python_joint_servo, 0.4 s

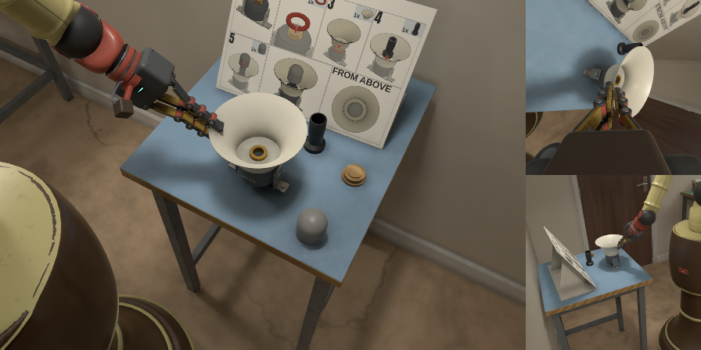R joints 20 -28 83 96 -82 42 46, 358 -310 150, 4 -71 -70, 8 -70 71, 2. Torso joints 267. Camera -170 -491 795, 56 9 -83, 17 -99 1
arm.servo_j([0.344, -0.497, 1.457, 1.683, -1.437, 0.725, 0.808])
arm.gripper.move(0.002)
torso.move(0.267)

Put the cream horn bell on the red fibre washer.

arm.servo_j([0.343, -0.496, 1.459, 1.683, -1.437, 0.726, 0.809])
arm.gripper.move(0.018)
